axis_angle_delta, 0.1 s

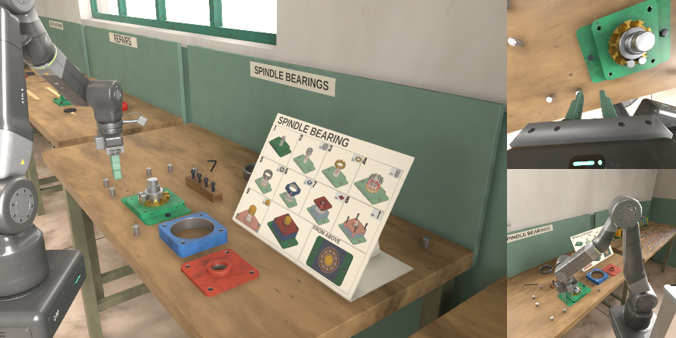R 198 368 84, 1 0 -100, 37 -93 1, 30. Base. Camera 587 -873 576, 0 93 -37, 100 -1 -2

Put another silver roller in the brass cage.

position: -2.2 1.9 -1.5; rotation: 0.09 0.08 -0.99 4.2
